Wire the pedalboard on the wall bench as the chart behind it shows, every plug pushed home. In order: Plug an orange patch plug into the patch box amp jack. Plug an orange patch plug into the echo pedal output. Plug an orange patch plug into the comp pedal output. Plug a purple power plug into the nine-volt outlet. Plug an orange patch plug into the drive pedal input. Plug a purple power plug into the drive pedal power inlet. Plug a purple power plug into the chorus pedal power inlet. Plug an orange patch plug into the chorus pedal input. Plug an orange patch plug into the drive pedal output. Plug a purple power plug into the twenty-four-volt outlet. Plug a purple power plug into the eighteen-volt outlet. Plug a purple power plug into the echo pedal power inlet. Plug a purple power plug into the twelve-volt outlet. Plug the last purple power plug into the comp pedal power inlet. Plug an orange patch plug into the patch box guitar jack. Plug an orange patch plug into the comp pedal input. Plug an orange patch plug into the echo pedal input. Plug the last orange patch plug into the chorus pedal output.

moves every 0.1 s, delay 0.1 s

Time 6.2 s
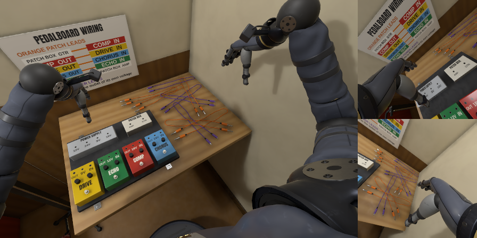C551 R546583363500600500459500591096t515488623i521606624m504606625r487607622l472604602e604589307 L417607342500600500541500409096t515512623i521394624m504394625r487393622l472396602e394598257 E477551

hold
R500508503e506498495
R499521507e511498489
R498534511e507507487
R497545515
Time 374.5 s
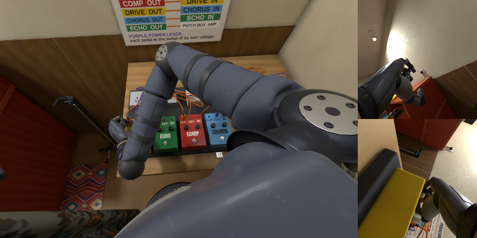C560 R452637320523535591403500525001t516535606i519557609m507545563r490544555l478542551e496576330 L373580282449551570530586459033t516486610i515420610m506457574r490460566l479461560e408615168 E465560

hold
hold
R502500500t503510495i502488494e494491499
R503493500t501500500i500499500e488479498
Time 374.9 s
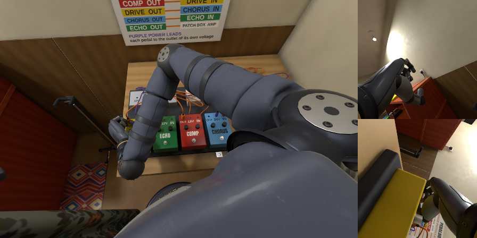C560 R452638320523535591403499525001t515536606i518557609m507545563r490544555l478542551e496577330 L373580283449551570530586459033t516486610i515420610m506457574r490460566l479461560e408615168 E465560

R503493500t499498500i500501500e490483498
Rt498497501i500502500
Rt498496501i500503499
R501499499t499493500i499508498m500499503r500499502l500499501
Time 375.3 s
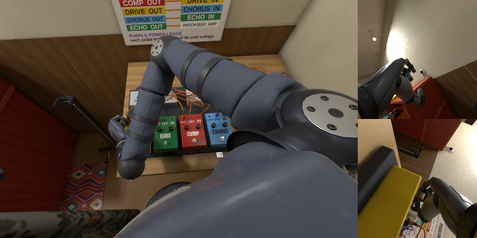C561 R453636320523535591403501524005t515533606i518561610m507545563r490544555l478542551e493571329 L373580282449551570530586459033t516486610i515420610m506457574r490460566l479461560e408614168 E465560

R498498492t500486501i498517497m500499506r500498506l501498505e482485489
R495495484499500500500t499482504i497521500r500498504l501499503e471476481
R494486481496500502500t500487502i498513502m499500506r500498506l501498505
R495480482491500503500i499504502m499499505r500499505l500500503
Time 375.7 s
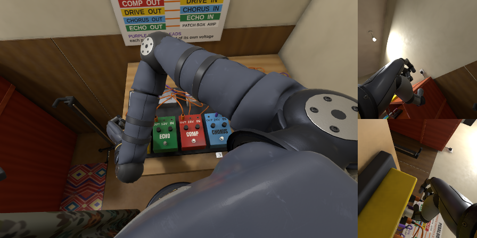C561 R451634315523536590403501524030t514517609i516580608m507544568r490541560l478541554e486564324 L373580282449551570530586459033t516486610i515420610m506457574r490460566l479461560e408615167 E465560

R498476489487501503500t501498500m500499505e515491515
R499475495485501504500i500499501l500500502
R499475498484500504500r500500502
R498475498484500504500
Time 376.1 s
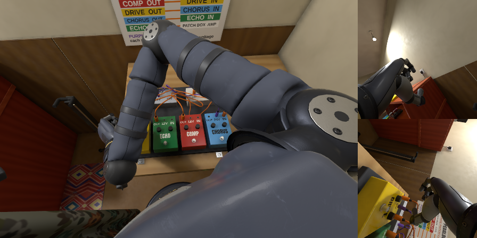C561 R450624310521555581403501525034t515513610i515581610m507543574r490541565l478540558e493559332 L373580282449551570530586459033t516486610i515420610m506457574r490460566l479461560e408615167 E465560

R499477498484500504500l501500501
R500478499484500504500
R501478501484500504500
R500478501484501505500l500499501e528488515
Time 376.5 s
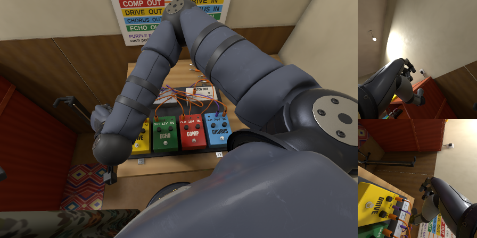C561 R450615309517574565403501524034t515513610i515581611m507543574r490540566l479540559e505554340 L373580282449551570530586459033t516486610i515420610m506457574r490460566l479461560e408615167 E465560

R500478500484501505500
R500479499484500504500
R500483500487500503500
R500488501491500502500
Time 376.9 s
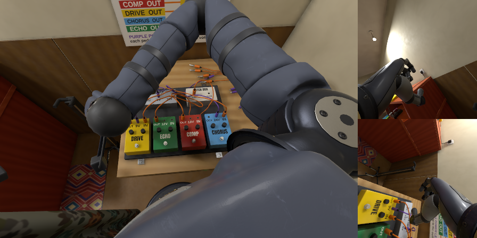C561 R449608308513587548403501525034t515513610i515581611m507543574r490540566l479539560e514552344 L373581282449551570530586459033t516486610i515420610m506457574r490460566l479461560e408615167 E465560

R499494500495500501500
R499498500
hold
hold
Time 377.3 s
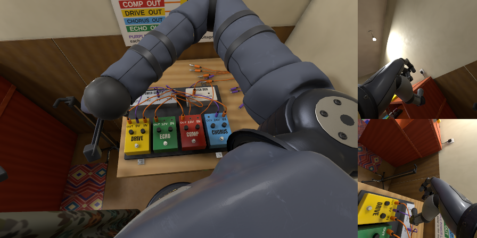C561 R449604308511591540403501525034t515513610i515581611m507543574r490540566l478539560e519551345 L373581282449551570530586459033t516486610i515420610m506457574r490460566l479461560e408615167 E465560

hold
R500500500499500501500
R498500498498500502500
R495500496497499503500e501509501
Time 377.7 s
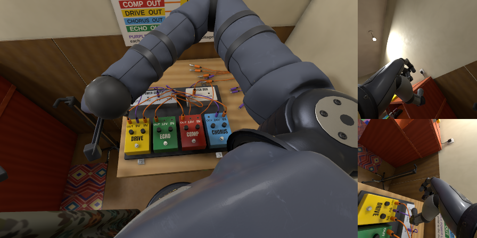C561 R449604308510592539403500525034t515513610i515581611m507543574r490540566l478539560e519551345 L373580282449551570530586459033t516486610i515420610m506457574r490460566l479461560e408615167 E465560

R492499494495499505500e502515500
R490499494493499506500e505519501
R489498494492499508500e508524501
R488497495491500510500e510528500
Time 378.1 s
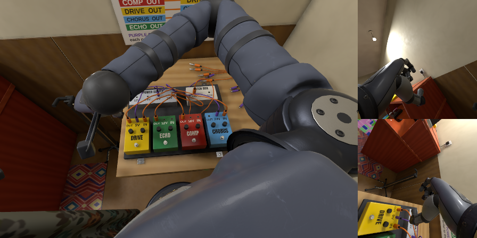C561 R444603305501595530403494523034t515513610i515581611m507543574r490540566l478539560e521558346 L373579282449551570530586459033t516486610i515420610m506457574r490460566l479461560e407614168 E465560

R487496497489500511500e514533499
R486495501489501512500e515536497
R487494506490502513500e518538495
R489494511490504514500e521539493
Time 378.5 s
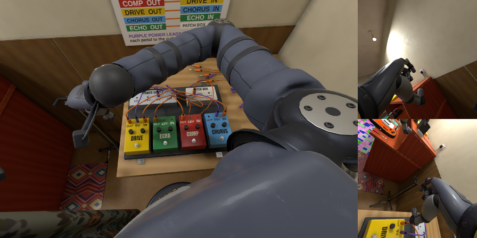C561 R438601304485598514406481527034t515513610i515581611m507543574r490540566l478539560e528574344 L373580282449551570530586459033t516486610i515420610m506457574r490460566l479461560e408615167 E465560

R492494517490506515500e524540490
R496495524491507515500e527540487
R500498530493509514500e529539484
R505501536495510513500e531537481
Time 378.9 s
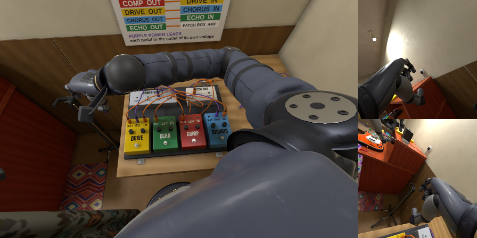C561 R434599312467594504413468538034t515513610i515581611m507543574r490540566l478539560e536587341 L373580282449551570530586459033t516486610i515420610m506457574r490460566l479461560e408614167 E465560

R511504541497512512500e533535479
R518507545498513511500e535531477
R524510547500513509500e536527475
R529513547502514507500e535523474
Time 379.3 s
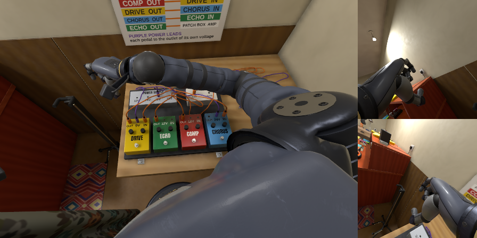C561 R441601334452587508430456556034t515513610i515581611m507543574r490540566l478539560e554604330 L373580282450551570530586459033t516486610i515420610m506457574r490460566l479461560e408614167 E465560

R534516545504514504500e534519473
R538517543505513502500e533515473
R540516540506512501500e532511474
R541515536507512500500e530508476
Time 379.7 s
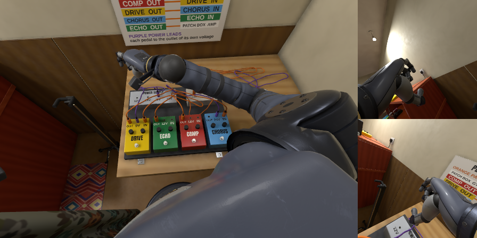C561 R457608353451584523444449565034t515513610i515581611m507543574r490540566l478539560e569611318 L373580282449551570530586459033t516486610i515420610m506457574r490460566l479461560e408615167 E465560

R541514532507511498500e528505478
R540513527507509497500e525502480
R537511523507508496500e522500482
R533508519506507496500e518499484
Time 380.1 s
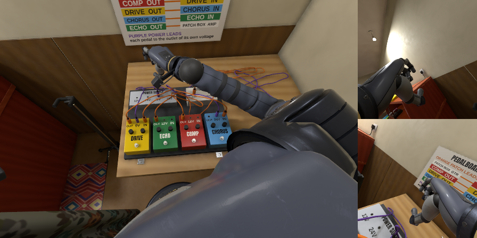C561 R474613367458582539451444567034t515513610i515581611m507543574r490540566l478539560e581611310 L373580282449551570530586459033t516486610i515420610m506457574r490460566l479461560e407614167 E465560

R528506515505505497500e515499486
R523505511504504497500
R517504508503503497500
R511502505502502498500 L500500500
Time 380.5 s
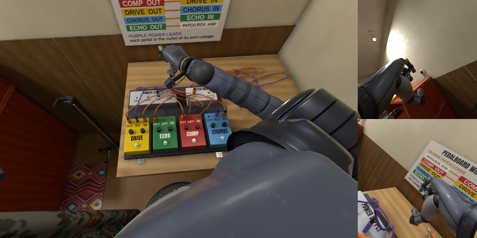C561 R485616372464581546452442566034t515513610i515581611m507543574r490540566l478539560e587610305 L373580282449551570530586459033t516486610i515420610m506457574r490460566l479461560e407615167 E465560

R506501503502501499500
hold
R500500500
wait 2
R501490497502500502500
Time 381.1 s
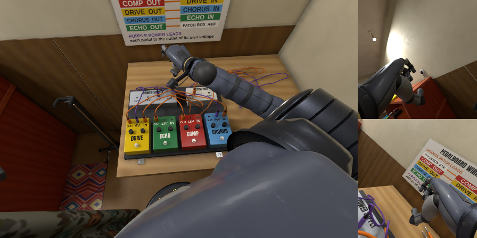C561 R487616373465581548452441565034t515513610i515581611m507543574r490540566l478539560e588610305 L373580282449551570530586459033t516486610i515420610m506457574r490460566l479461560e408615167 E465560

R502478495505500504500
R502468493509500506500
R502463491511500507500
R503461491511500507500
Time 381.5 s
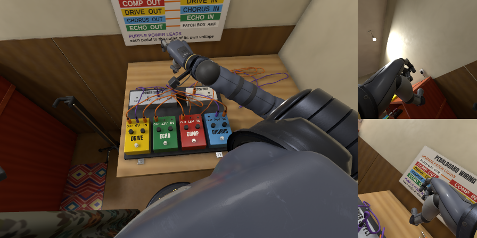C561 R487605371460573555457432559034t515513610i515581611m507543574r490540566l478539560e589611302 L373580282449551570530586459033t516486610i515420610m506457574r490460566l479461560e408615167 E465560

R503460492511500508500
R503460492510500508500
R502462492510500508500
R502469493509501506500
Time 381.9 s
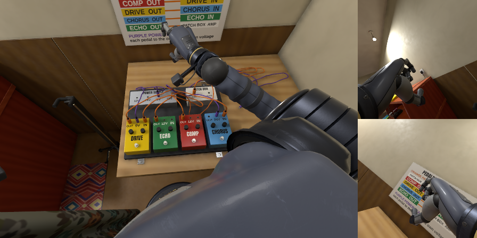C561 R488589368453561564464420549034t515513610i515581611m507543574r490540566l478539560e589613299 L373580282449551570530586459033t516486610i515420610m506457574r490460566l479461560e408615167 E465560

R501478495506501504500
R501488498504500502500
hold
R500500500500500501500
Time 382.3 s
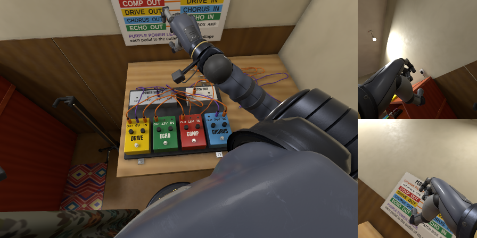C561 R489579366450551570470414541034t515513610i515581611m507543574r490540566l478539560e587615299 L373580282449551570530586459033t516486610i515420610m506457574r490460566l479461560e408615168 E465560

hold
hold
hold
B500500496
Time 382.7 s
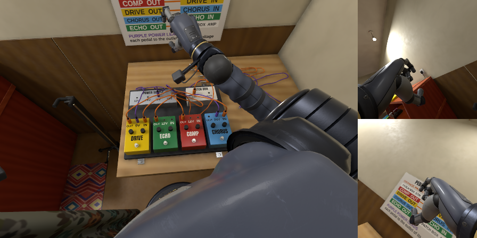C561 R488579366449550570471414541034t515513610i515581611m507543574r490540566l478539560e586615298 L373580282449551570530586459033t516486610i515420610m506457574r490460566l479461560e408615167 E465560

B500500487
B500500476
R501500500 L501500501 B500500467
B500500459
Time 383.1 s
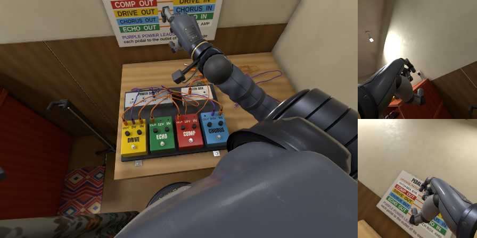C561 R488579366449550570471414541034t515513610i515581611m507543574r490540566l478539560e585615299 L373580282449551570530586459033t516486610i515420610m506457574r490460566l479461560e408615166 E465560

R501500500 B500500451
R501500500 B500500443
L501499501 B500500437
R501500500 B500500431
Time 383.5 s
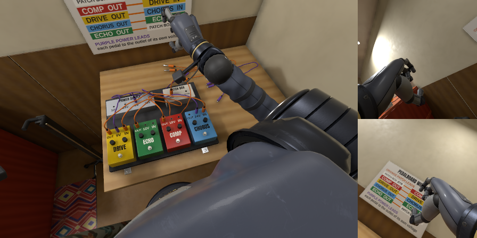C561 R489579366449550570471414541034t515513610i515581611m507543574r490540566l478539560e587615298 L373580283449551570530586459033t516486610i515420610m506457574r490460566l479461560e408615168 E465560

B500500427
R501500500 L500500500 B500500423
L500500500 B500500421
B500500420
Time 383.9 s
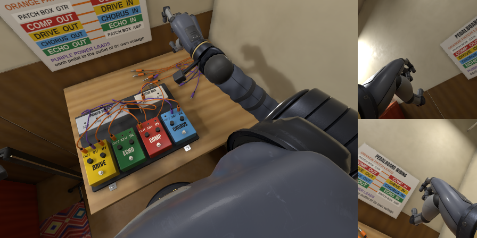C561 R489579366449550570471414541034t515513610i515581611m507543574r490540566l478539560e584615300 L373580283449551570530586459033t516486610i515420610m506457574r490460566l479461560e409615165 E465560

B500500420
B500500420
B500500422
B500500426
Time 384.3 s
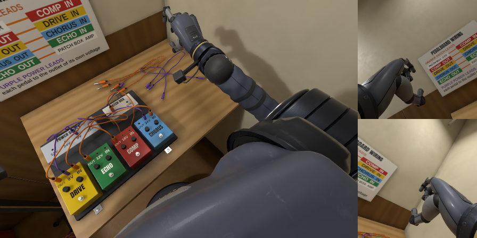C561 R489579366449550570471414541034t515513610i515581611m507543574r490540566l478539560e584615300 L373580283449551570530586459033t516486610i515420610m506457574r490460566l479461560e409615165 E465560

B500500431
B500500436
B500500442
L500500499 B500500450
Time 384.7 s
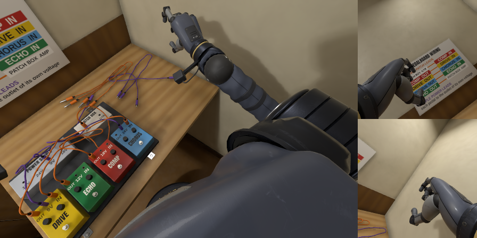C561 R489579366449550570471414541034t515513610i515581611m507543574r490540566l478539560e587615298 L373580283449551570530586459033t516486610i515420610m506457574r490460566l479461560e407615168 E465560

B500500458
R499500500 B500500466
L499500499 B500500475
R499499500 B500500485
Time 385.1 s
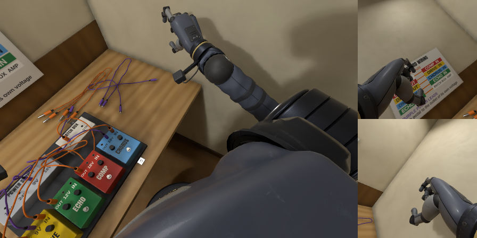C561 R489579366449550570471414541034t515513610i515581611m507543574r490540566l478539560e586615298 L373580283449551570530586459033t516486610i515420610m506457574r490460566l479461560e408615167 E465560

R498499499 L499500498 B500500494
hold
hold
hold
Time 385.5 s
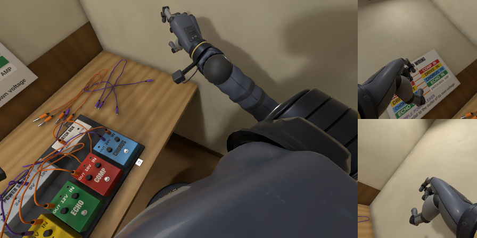C561 R488579366449550570471414541034t515513610i515581611m507543574r490540566l478539560e586615298 L373580282449551570530586459033t516486610i515420610m506457574r490460566l479461560e408615167 E465560

hold
E502500
E518498
E546495
E581491
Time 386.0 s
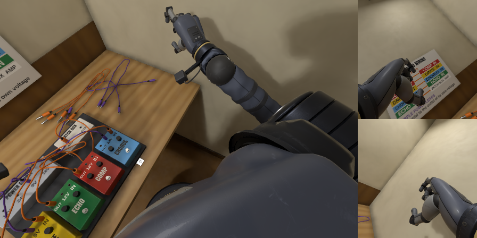C560 R494579366452550572472414542034t515513610i515581611m507543574r490540566l478539560e589615295 L375580287452551572528586458033t516486610i515420610m506457574r490460566l479461560e405615171 E467560

E609488
E625486
E625486
E609488
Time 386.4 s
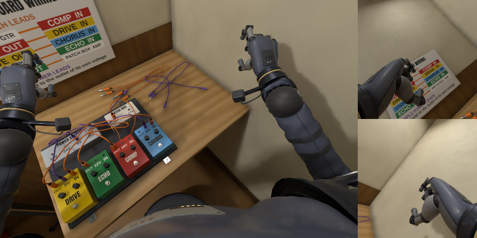C557 R555580354489550586494414550034t515513610i515581611m507543574r490540566l478539560e609616248 L414581336489551586507586450033t516486610i515420610m506457574r490460566l479461560e389616218 E493557

E578492
hold
hold
hold
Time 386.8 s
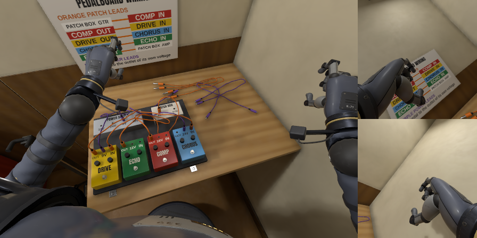C555 R593580329517550585510414549034t515513610i515581611m507543574r490540566l478539560e609617211 L454582358517551584490586450033t516486610i515420610m506457574r490460566l479461560e392617255 E512555

hold
hold
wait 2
L502502501496502501500t500504507i500493512
L504505502491504501500t500511513i500488515
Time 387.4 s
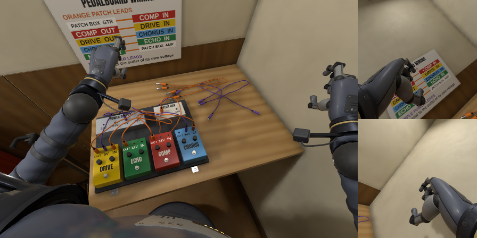C555 R594580328518550585511414549034t515513610i515581611m507543574r490540566l478539560e609617210 L456582358519553583488585449035t516487611i515418613m506457574r490460566l479461560e391615257 E513555

L505508504487506502500t496522512i500482512
L506510505485507503500t499520507i500486504
L507510505484507503500t501513502i500490500
L507510505483507503500t502505500i501495499
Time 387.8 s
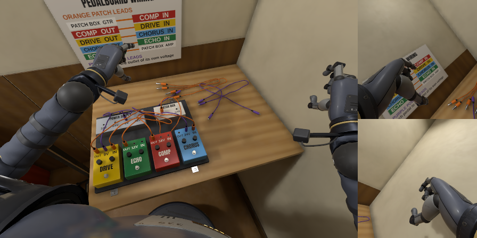C555 R594580328518550585511413549034t515513610i515581611m507543574r490540566l478539560e609617210 L459587360524570568480572433068t514510624i515397625m506457574r490460566l479461560e382602266 E513555

L507510505483508504500t501502499
L507510505483508504500i500498499
L506510505484507504500
L506510505484507505500
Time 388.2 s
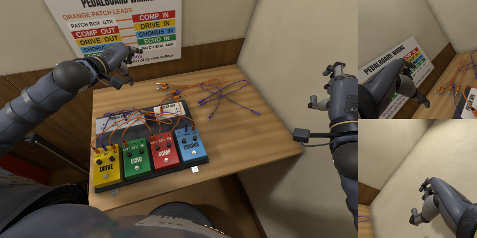C555 R594580328518550585511414549034t515513610i515581611m507543574r490540566l478539560e609617210 L462592361526585545468552420070t516512623i515397625m506457574r490460566l479461560e378590276 E513555

L507510505484508505500
L508510505484508505500
L508510505484507506500
L508510505484507507500
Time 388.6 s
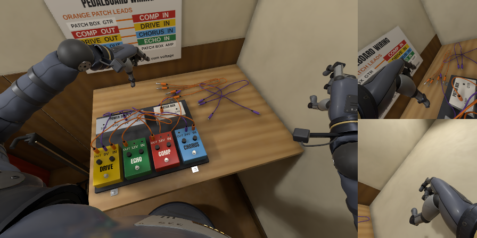C555 R594580328518550585511414549034t515513610i515581611m507543574r490540566l478539560e609617210 L464597363522596520456528415069t516512623i515399625m506457574r490460566l479461560e383587287 E513555

L508511505485508507500
L508511505485508507500
L508510505485507508500
L508510505486507508500
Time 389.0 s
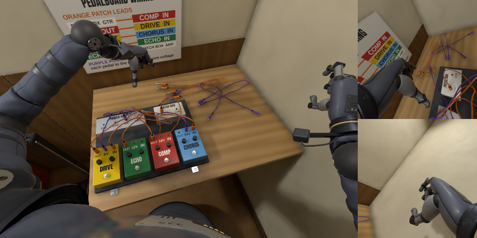C555 R594580328518550585511414549034t515513610i515581611m507543574r490540566l478539560e609617210 L468602364512599495444502417069t516512623i515399625m506457574r490460566l479461560e392587298 E513555

L508511505486508509500
L507511505486508509500
L508511505487507509500
L508513505487507510500
